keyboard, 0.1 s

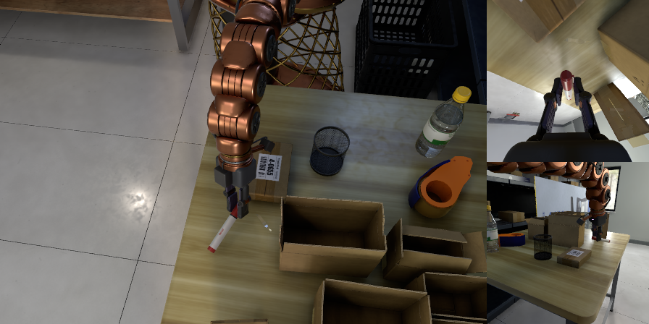R -47 805 369, -2 93 -38, 74 -24 -63, 19. Camera 891, -4 86 51, 100 4 0

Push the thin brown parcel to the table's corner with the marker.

> d1 r10 w10 i1 e3 l4 x19
